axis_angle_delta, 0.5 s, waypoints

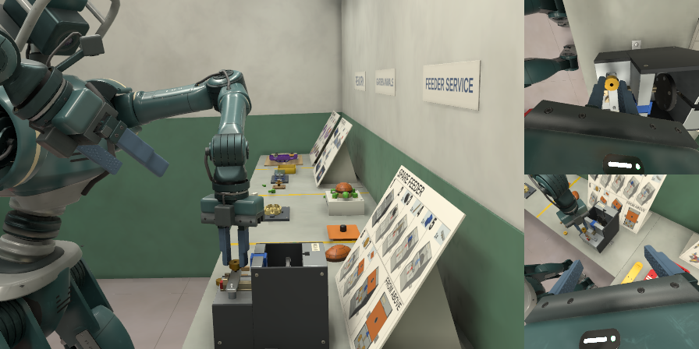R 343 -336 1161, 51 54 -67, 78 -63 8, 110. L 411 -52 930, 0 1 -100, 97 -22 0, 23. Base. Camera 605 -964 1263, -14 97 -18, 99 14 -4

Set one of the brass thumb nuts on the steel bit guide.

right position: 0.0 0.0 0.0
left position: 0.0 -0.1 -0.5; rotation: -0.04 0.00 -1.00 5.7; gripper: 0.0
base: 0.0 0.0 0.0
